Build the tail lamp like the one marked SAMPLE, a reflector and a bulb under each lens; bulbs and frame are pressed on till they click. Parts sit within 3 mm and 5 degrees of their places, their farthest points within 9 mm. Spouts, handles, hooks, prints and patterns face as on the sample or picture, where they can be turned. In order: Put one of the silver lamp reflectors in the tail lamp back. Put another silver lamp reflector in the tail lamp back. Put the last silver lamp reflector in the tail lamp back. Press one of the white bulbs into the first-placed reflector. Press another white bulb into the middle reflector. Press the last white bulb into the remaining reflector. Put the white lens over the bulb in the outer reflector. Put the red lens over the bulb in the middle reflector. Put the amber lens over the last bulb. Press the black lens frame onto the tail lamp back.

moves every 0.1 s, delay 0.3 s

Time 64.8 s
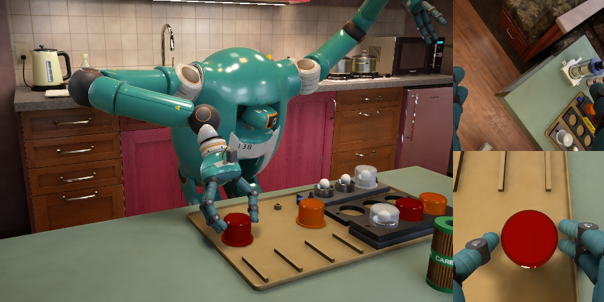C516 R503594443530578445413499451062t500460646i512539647m488539647e415533496 L662497585547577457474466410126t500575645i512426647m488426647e621499666

Rt500501500i500499500m500499500
Rt500505499i500496499m500496499
R501495500t500510498i500493499m500493499
R502488501t500512497i500491498m500492498
R506478505500498500500
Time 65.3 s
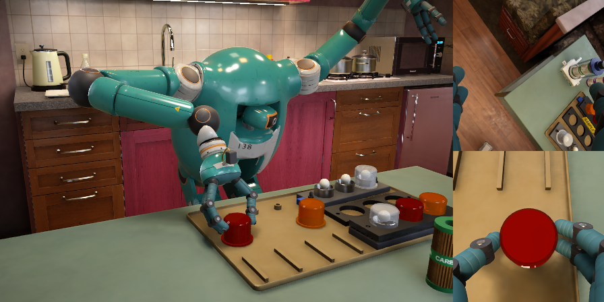C516 R502594443530578445413499452053t500464646i512534647m488535647e415533496 L662497585547577457474466410126t500575645i512426647m488426647e621499666

R512472511500496500500t500512498i500491499m500491499
R523474519499494500500
R532482527500491500500
R537489531500489500500
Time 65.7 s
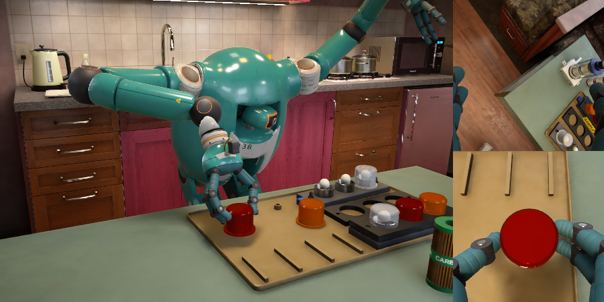C516 R505587444531578446414500450051t500466645i512534646m488534646e415531496 L662497585547577457474466410126t500575645i512426647m488426647e621499666

R538493532500489500500e524511484
R538495533500489500500e527510484 Le499500500
R539496533500488500500e530511484
R539495533500488500500e533511485
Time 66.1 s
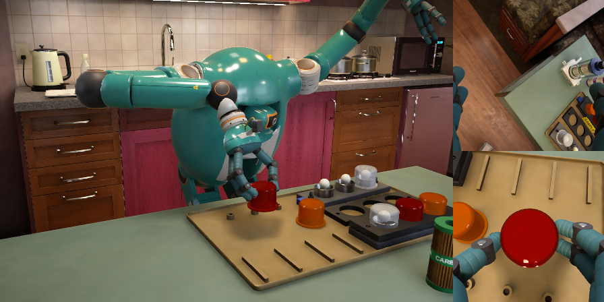C516 R519580456538578450421499438051t500466645i512534647m488534647e421533492 L662497585547577457474466410126t500575645i512426647m488426647e621499666

R538497533501489500500e537512486
R539496533500489499500e537509487
R539497533500488500500
R539495532500488500500
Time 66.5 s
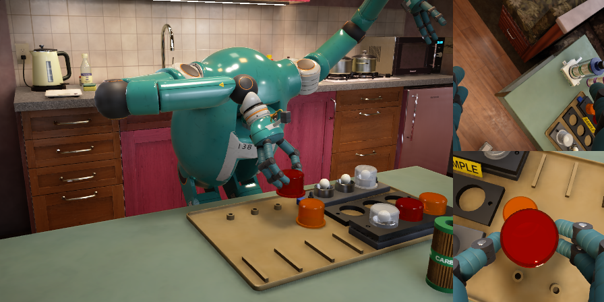C516 R538578473546578459434499425051t500466645i512534647m488534647e438539483 L662497585547577457474466410126t500575645i512426647m488426647e621499666

R539495533500489500500
R539496533500489500500
R539496533500489499500e542502498
R536497530500489499500
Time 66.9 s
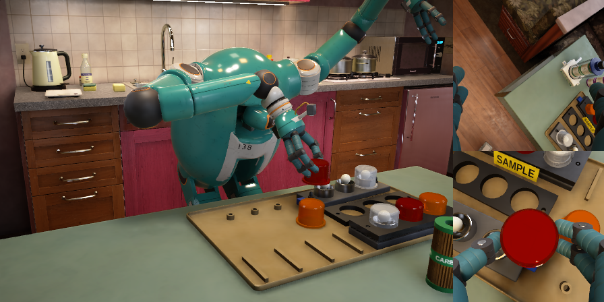C516 R553577486552578466447499415051t500466645i512534647m488534647e452542480 L662497585547577457474466410126t500575645i512426647m488426647e621499666

R533498527500489500500
R524501520501492500500
R514504512500495500500
R505504505
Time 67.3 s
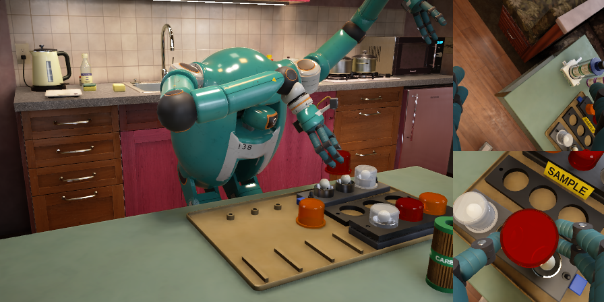C516 R570575500557578476462499408051t500466645i512534647m488534647e470543479 L662497585547577457474466410126t500575645i512426647m488426647e621499666

R501501501500499499500
hold
hold
R500505500
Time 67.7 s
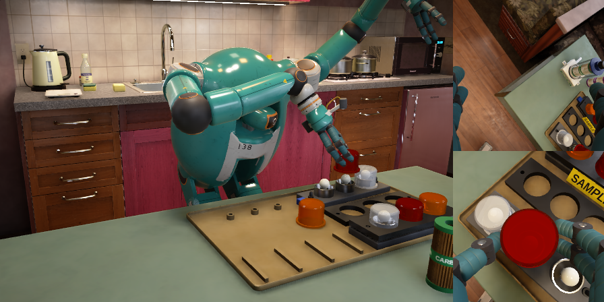C516 R576576504559578480468499405051t500466645i512534647m488534647e478545480 L662497585547577457474466410126t500575645i512426647m488426647e621499666

R500511501
R500518501
R500521500
R500520500e498508501
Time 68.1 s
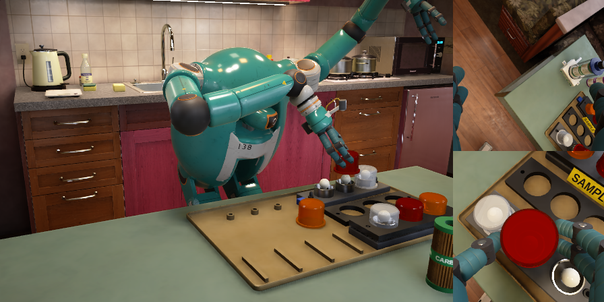C516 R576578504559578480468500405051t500466645i512534647m488534647e478546480 L662497585547577457474466410126t500575645i512426647m488426647e621499666

R500517500
R500513499
R499511500t500508499i500493499m500493499
R499507500t500503500i500497500m500497500
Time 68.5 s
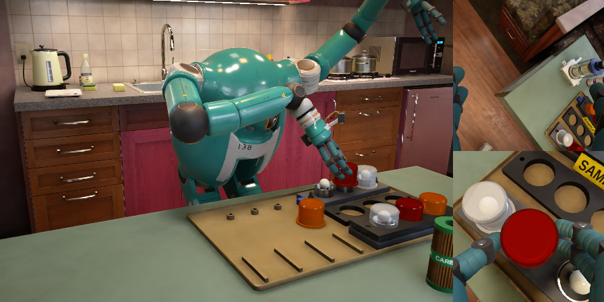C516 R576586504559578480468499405051t500466645i512534647m488534647e477550480 L662497585547577457474466410126t500575645i512426647m488426647e621499666

R500503500500500501500t500499500i500501500m500501500
R500501500t500498500i500502500m500502500
Rt500497500i500504500m500504500
Rt500496500i500505500m500505500
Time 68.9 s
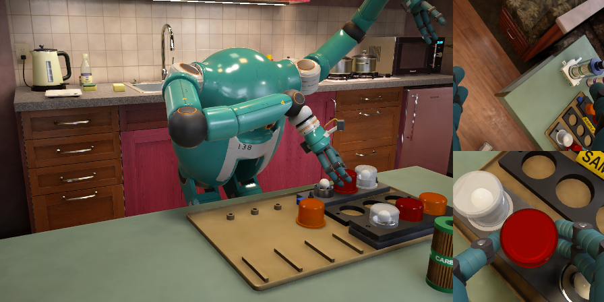C516 R575590504559578480468499405052t500465646i512534647m488535647e476553481 L662497585547577457474466410126t500575645i512426647m488426647e621499666

R500500500t500493500i500506500m500506500
hold
hold
R500496500t500499500
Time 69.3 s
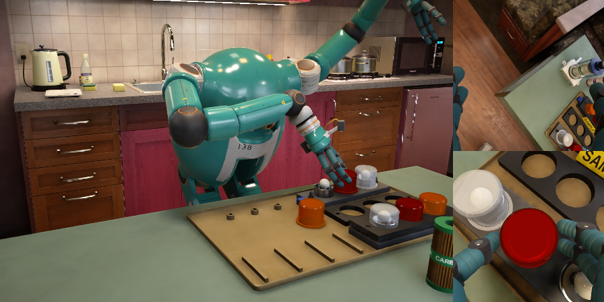C516 R575591504558579479468499405060t500462646i512538647m488539647e476553481 L662497585547577457474466410126t500575645i512426647m488426647e621499666

R500489500
R497480497
R493472491500501500500
R485476479500503500500
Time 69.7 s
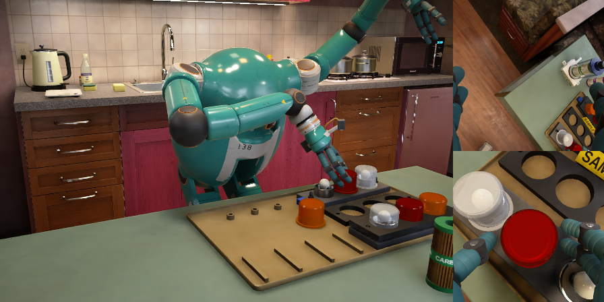C516 R575589504558579480468499405068t500457646i512542647m488542647e476553481 L662497585547577457474466410126t500575645i512426647m488426647e621499666

R476488466500504500500e465487496
R470499459500504500500e455491498
R469504458500504500500e455495501
R469505457500505500500e458495504
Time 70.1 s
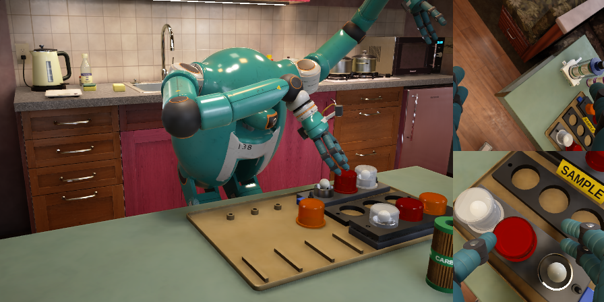C516 R571580498558579478465499406068t500457646i512542647m488542647e473547479 L662497585547577457474466410126t500575645i512426647m488426647e621499666

R469505457500505500500e459494506
R469505459500505500500e463494507
R471507462500505500500e469495507
R478507470500504500500
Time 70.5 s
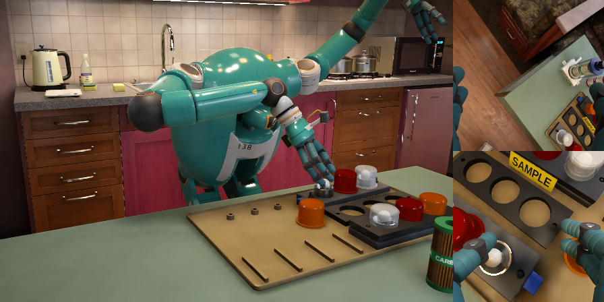C516 R557581479556579474459499409068t500457646i512542647m488542647e454544480 L662497585547577457474466410126t500575645i512426647m488426647e621499666

R487507481
R494505491500501500500
hold
hold
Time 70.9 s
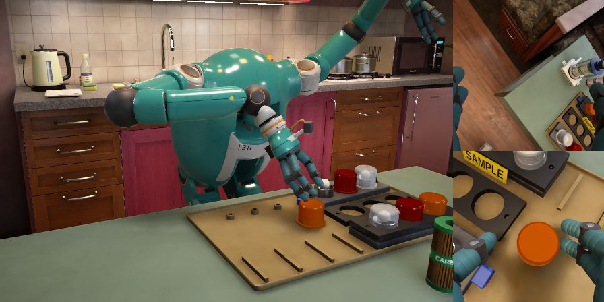C516 R546584464555578471453500411068t500457646i512542647m488542647e440542482 L662497585547577457474466410126t500575645i512426647m488426647e621500666

R500501500
R500504500
R500509500
R500515500
R500520500t500503500i500497500m500497500
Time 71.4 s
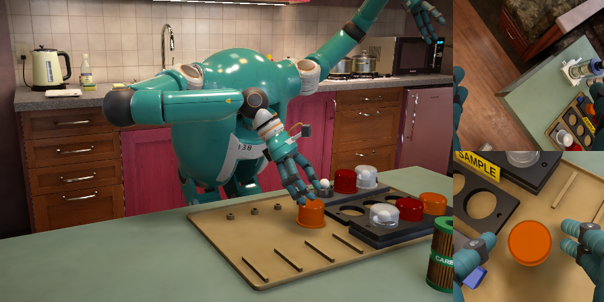C516 R545585463555578471453500412068t500457646i512542647m488542647e438542483 L662497585547577457474466410126t500575645i512426647m488426647e621500666

R500517500
R500512500
R501506500t500505500i500495500m500495500
R500503500t500505500i500495500m500495500
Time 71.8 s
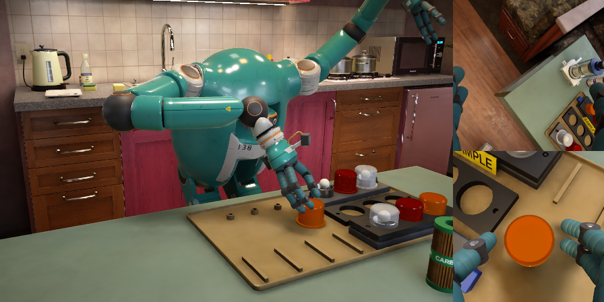C516 R545591463554579471453500412067t500457646i512542647m488542647e438545483 L662497585547577457474466410126t500575645i512426647m488426647e621500666

R500501500t500505500i500495500m500495500
Rt500505500i500495500m500495500
Rt500505500i500495500m500495500
Rt500502499i500498499m500498499
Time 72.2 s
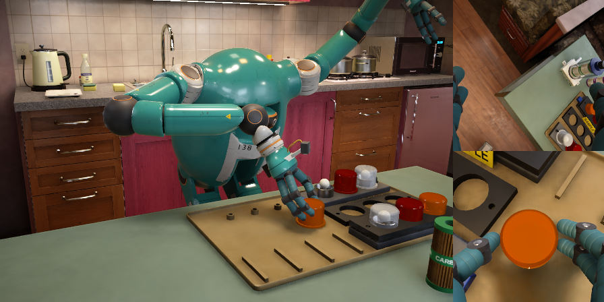C516 R545594463555578471453500412058t500462646i512537647m488537647e438547483 L662497585547577457474466410126t500575645i512426647m488426647e621500666

R500499500t500506499i500496499m500496499
R500495501t500511497i500493498m500493498
R501488502t500512498i500492499m500492499
R504480508t500512498i500491499m500491499
R507475517500499500500
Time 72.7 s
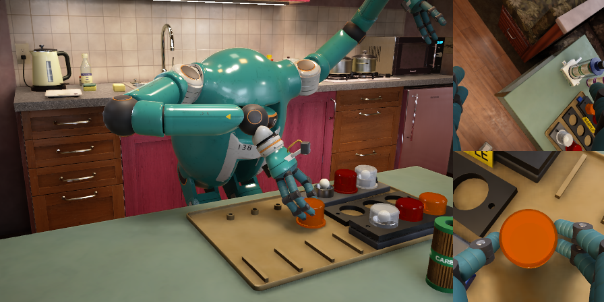C516 R545594463554579471453500412052t500465646i512534647m488534647e438547483 L662497585547577457474466410126t500575645i512426647m488426647e621500666

R512475528500497500500e512490496
R516478535500496500500e519492495
R519482540500495500500e524496494
R519486541500495500500e525499493
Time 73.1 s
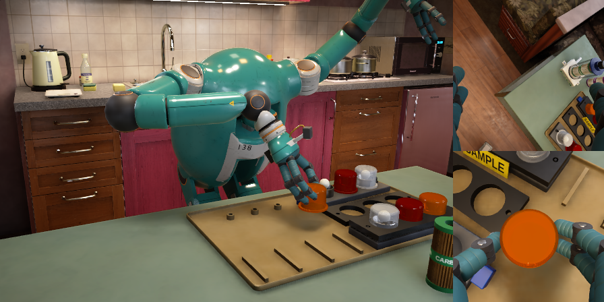C516 R547585468555578471454500411051t500466645i512534647m488534647e440544483 L662497585547577457474466410126t500575645i512426647m488426647e621500666

R518488539500496500500e527499494
R515491535500496500500
R511495525
R506501514501498500500
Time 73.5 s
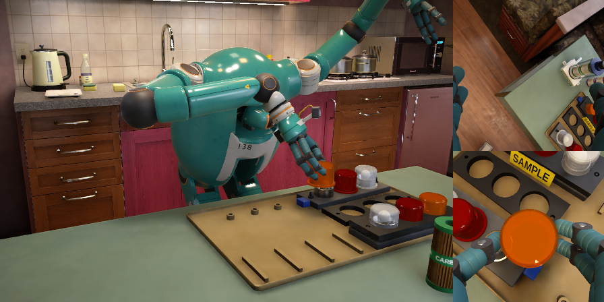C516 R555578486557578475460499408051t500466645i512534647m488534647e449542480 L662497585547577457474466410126t500575645i512426647m488426647e621499666

R503501506
hold
hold
R500505500
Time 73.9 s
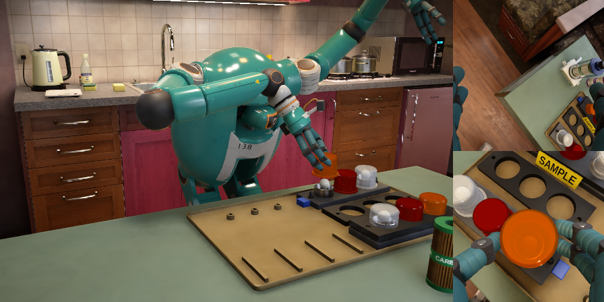C516 R559576495558578477464500407051t500466645i512534647m488534647e458543479 L662497585547577457474466410126t500575645i512426647m488426647e621499666

R500512500500500501500
R500518500
R500521500
R500520500
R500516500
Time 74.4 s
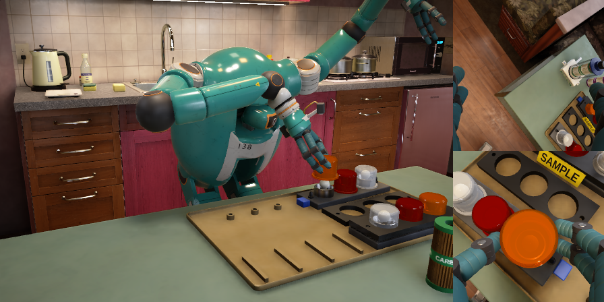C516 R560579495557579478464500407051t500466645i512534647m488534647e458544479 L662497585547577457474466410126t500575645i512426647m488426647e621499666

R500514500
R500511500t500509499i500493499m500493499e501503501
R500507500t500503500i500498500m500498500
Rt500499500i500501500m500501500
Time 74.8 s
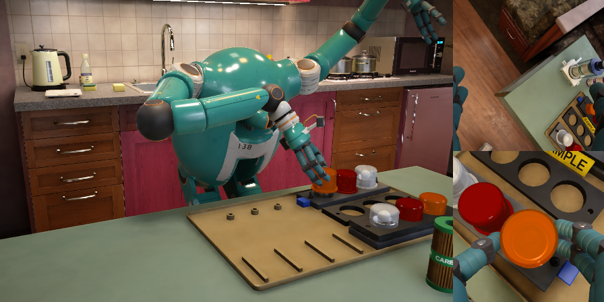C516 R560588495557579478464500407051t500466645i512534647m488534647e458550480 L662497585547577457474466410126t500575645i512426647m488426647e621499666

R499501500t500498500i500502500m500502500
Rt500497500i500503500m500503500
Rt500496500i500504500m500504500
Rt500493500i500507500m500507500
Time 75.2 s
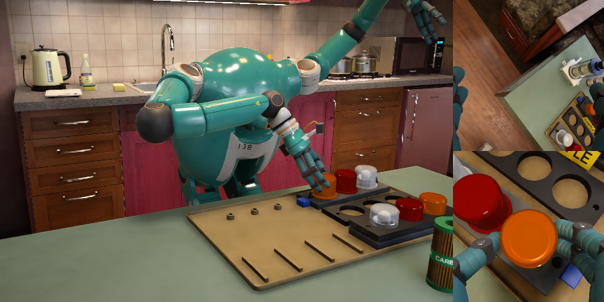C516 R560590495557579478464500407053t500465646i512534647m488535647e458551480 L662497585547577457474466410126t500575645i512426647m488426647e621499666

Rm500505500
Ri500504500
R501495500t500499500
R501488499499500501500
R507482496499497504500
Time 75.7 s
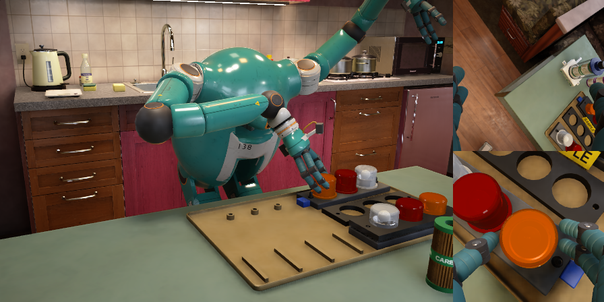C516 R559590495557579478464500407066t500458646i512541647m488541647e457551480 L662497585547577457474466410126t500575645i512426647m488426647e621499666

R517478492500492507500t500499500i500501500m500501500
R524481489500488510500t500491500i500509500m500510500
R527489487500486512500t500490500i500510500
R528496487500485513500
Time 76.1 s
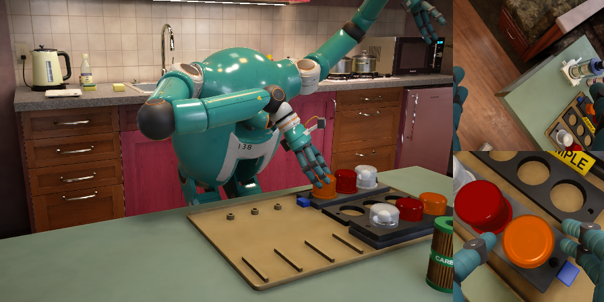C516 R562585494555581479467497406068t500457646i512542647m488542647e462545479 L662497585547577457474466410126t500575645i512426647m488426647e621499666

R529498487499485513500
R528499488499485512500
R526501488499485512500
R523505489499485512500
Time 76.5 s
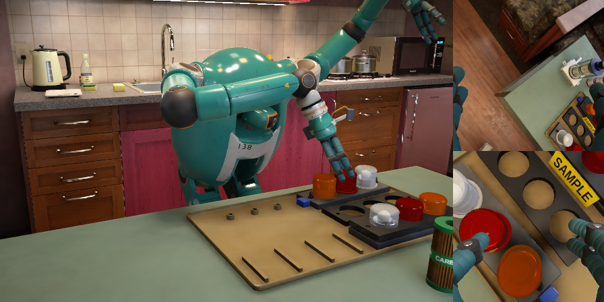C516 R572581489544589489486494401085t500448646i512551647m488550647e474541479 L662497585547577457474466410126t500575645i512426647m488426647e621499666

R521507490499486512500
R519510491499486512500
R516514493499485512500
R512518495499486512500
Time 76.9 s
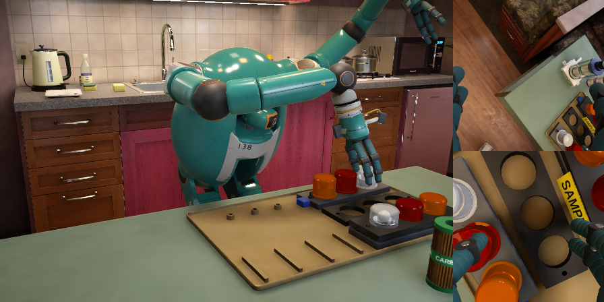C516 R584582484526596497513494401087t500447646i512552647m488551647e497537485 L662497585547577457474466410126t500575645i512426647m488426647e621499666

R508520496499487511500
R504518497499489509500
R502513499499492506500
R500508500499496503500
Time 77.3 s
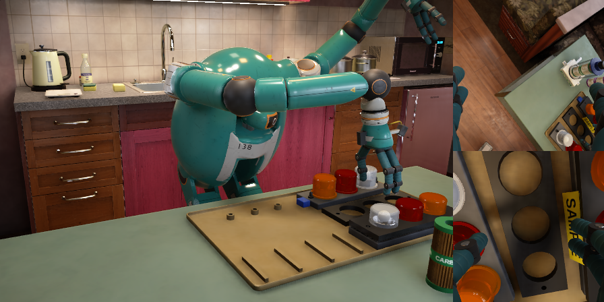C516 R589589482508600501535498406087t500447646i512552647m488551647e513537494 L662497585547577457474466410126t500575645i512426647m488426647e621499666

hold
hold
R500501499
R501508500
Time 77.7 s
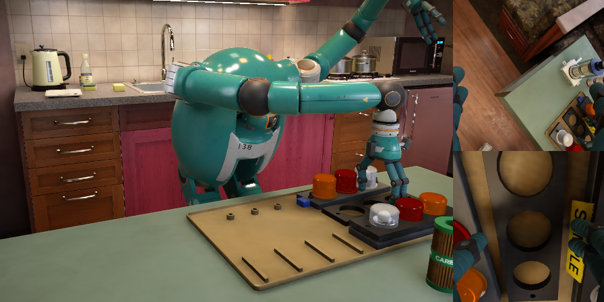C516 R590594482500600500544500410087t500447646i512552647m488551647e517538497 L662497585547577457474466410126t500575645i512426647m488426647e621499666

R500514501
R500513501
R499508501t500505500i500497500m500496500
R499505501t500506500i500496500
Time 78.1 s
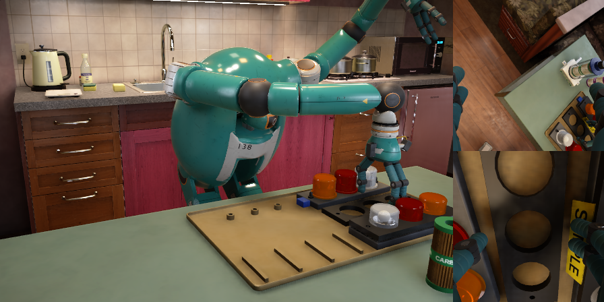C516 R590595481500600500544500410087t500447646i512552647m488551647e517539497 L662497585547577457474466410126t500575645i512426647m488426647e621499666

R500503501m500500499
R500502500500500501500t500499500i500496500m500501500
Rt500503500m500496500
R500501500t500515499i500488500m500486500
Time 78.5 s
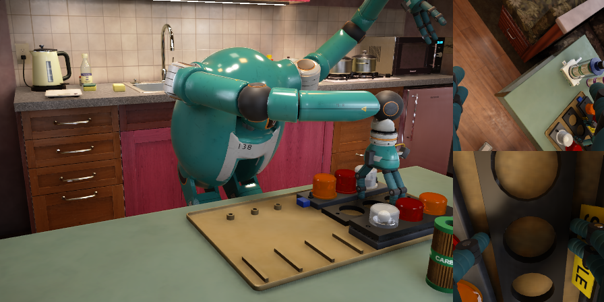C516 R590599482500600500544500410083t500450646i512550647m488550647e516541497 L662497585547577457474466410126t500575645i512426647m488426647e621499666

Rt500527497i500481499m500478499
Rt500529496i500479499m500478499
Rt500530495i500477498m500476498
R500500500
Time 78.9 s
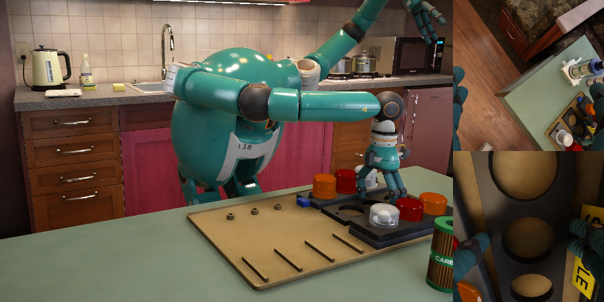C516 R590600482499600500544500410080t500451646i512548647m488548646e517541497 L662497585547577457474466410126t500575645i512426647m488426647e621499666

R500495500
R500487500e499490499
R500475500e499483499
R499467501
R498464505
R494468512500499500500
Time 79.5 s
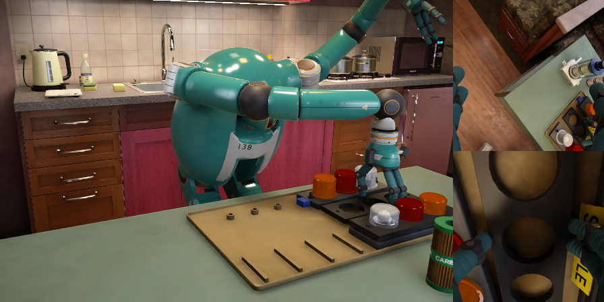C516 R590597482500600500544500410078t500453646i512548647m488548647e517539497 L662497585547577457474466410126t500575645i512426647m488426647e621499666

R486479525500498500500
R480490537500498500500
R478497540500497500500e481500487
R480499537501497500500e484499490
